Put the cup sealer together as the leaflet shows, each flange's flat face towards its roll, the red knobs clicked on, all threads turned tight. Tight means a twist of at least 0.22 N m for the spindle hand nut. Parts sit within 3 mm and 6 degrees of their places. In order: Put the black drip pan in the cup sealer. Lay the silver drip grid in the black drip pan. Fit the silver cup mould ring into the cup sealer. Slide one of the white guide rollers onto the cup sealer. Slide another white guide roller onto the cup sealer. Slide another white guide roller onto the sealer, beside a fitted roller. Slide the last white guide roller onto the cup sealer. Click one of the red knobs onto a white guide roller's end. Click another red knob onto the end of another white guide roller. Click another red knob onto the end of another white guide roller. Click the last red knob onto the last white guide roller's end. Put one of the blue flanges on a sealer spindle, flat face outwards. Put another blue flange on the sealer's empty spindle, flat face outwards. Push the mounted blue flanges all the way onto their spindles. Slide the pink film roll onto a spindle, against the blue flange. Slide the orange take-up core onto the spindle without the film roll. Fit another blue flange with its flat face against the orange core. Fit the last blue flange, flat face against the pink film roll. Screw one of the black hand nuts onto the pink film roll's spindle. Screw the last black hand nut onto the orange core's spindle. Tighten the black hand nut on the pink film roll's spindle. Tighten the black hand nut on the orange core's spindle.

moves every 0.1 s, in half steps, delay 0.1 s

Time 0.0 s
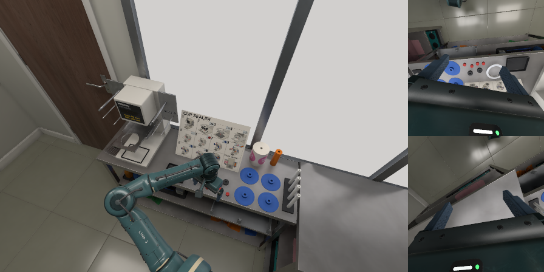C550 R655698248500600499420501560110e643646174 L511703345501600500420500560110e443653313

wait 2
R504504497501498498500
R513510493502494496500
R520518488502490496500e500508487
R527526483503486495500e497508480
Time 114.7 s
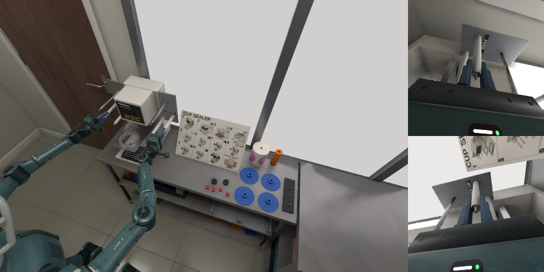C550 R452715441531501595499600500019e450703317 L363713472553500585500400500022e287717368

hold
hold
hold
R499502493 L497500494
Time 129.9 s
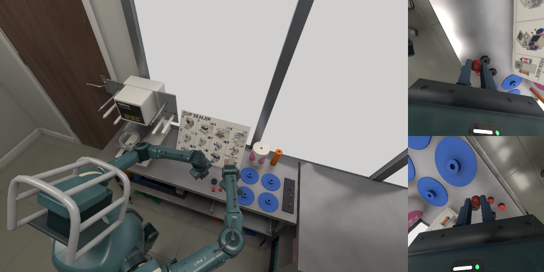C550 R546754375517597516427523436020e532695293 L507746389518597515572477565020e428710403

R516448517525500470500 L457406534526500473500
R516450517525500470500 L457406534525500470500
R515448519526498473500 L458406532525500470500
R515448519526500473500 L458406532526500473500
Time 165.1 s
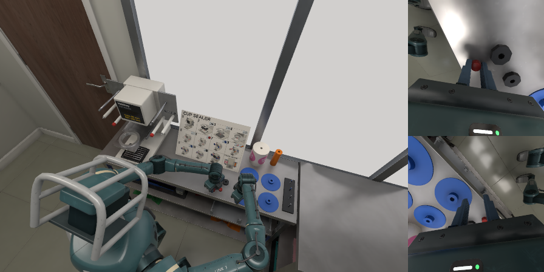C550 R555756357500600500425500433032e550694282 L523773380501600499574500567020e449723390

hold
hold
hold
hold
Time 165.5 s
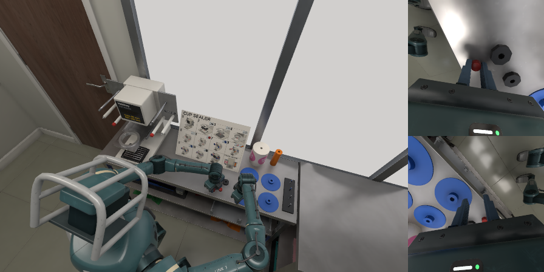C550 R555756357500600500425500433032e550694282 L523773380501600499574500567020e449723390

hold
hold
hold
hold
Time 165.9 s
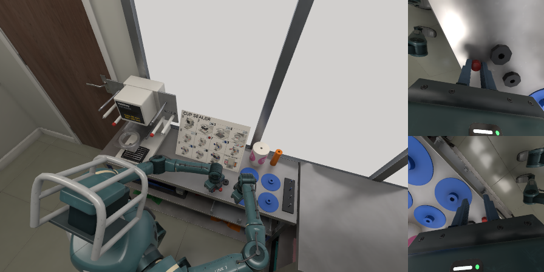C550 R555756357500600500425500433032e550694282 L523773380501600499574500567020e449723390

hold
hold
hold
hold
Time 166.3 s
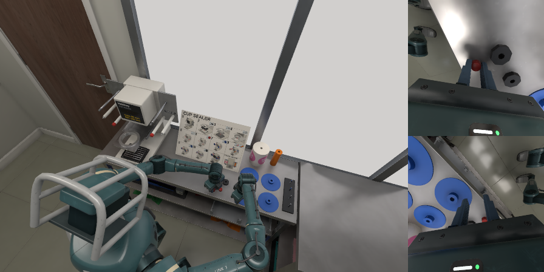C550 R555756357500600500425500433032e550694282 L523773380501600499574500567020e449723390

hold
hold
hold
hold
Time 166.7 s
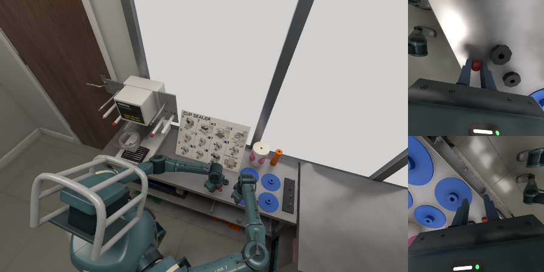C550 R555756357500600500425500433032e550694282 L523773380501600499574500567020e449723390

hold
hold
hold
hold
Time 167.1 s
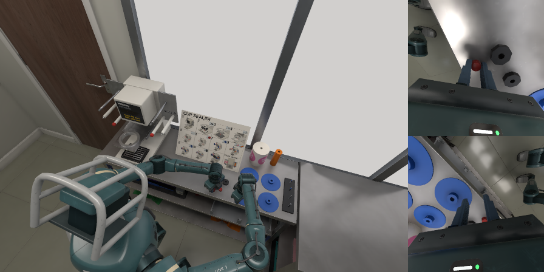C550 R555756357500600500425500433032e550694282 L523773380501600499574500567020e449723390

hold
hold
hold
hold
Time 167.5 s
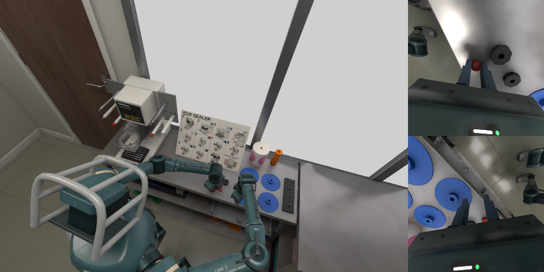C550 R555756357500600500425500433032e550694282 L523773380501600499574500567020e449723390

hold
hold
hold
hold
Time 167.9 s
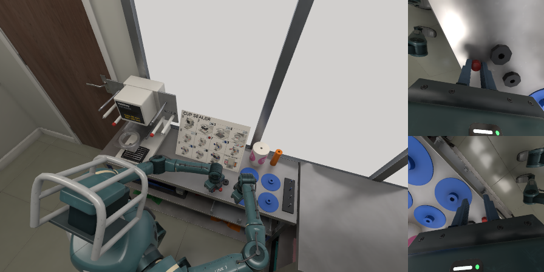C550 R555756357500600500425500433032e550694282 L523773380501600499574500567020e449723390

hold
hold
hold
hold
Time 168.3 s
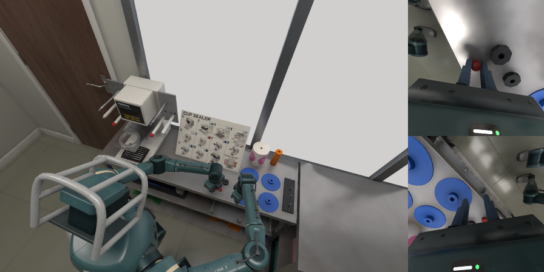C550 R555756357500600500425500433032e550694282 L523773380501600499574500567020e449723390

hold
hold
hold
hold
